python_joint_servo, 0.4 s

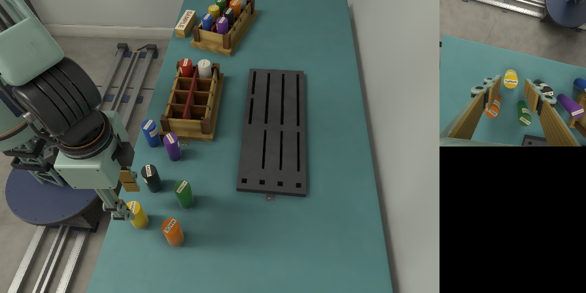R joints 31 41 105 2 34 -39, 678 -387 105, 0 2 -100, -11 99 2, 59. Torso joints 155. Camera 968 -684 775, -13 56 -82, 99 14 -5
arm.servo_j([0.545, 0.710, 1.839, 0.028, 0.602, -0.675])
arm.gripper.move(0.059)
torso.move(0.155)

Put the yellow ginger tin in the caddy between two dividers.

arm.servo_j([0.545, 0.710, 1.838, 0.007, 0.593, -0.657])
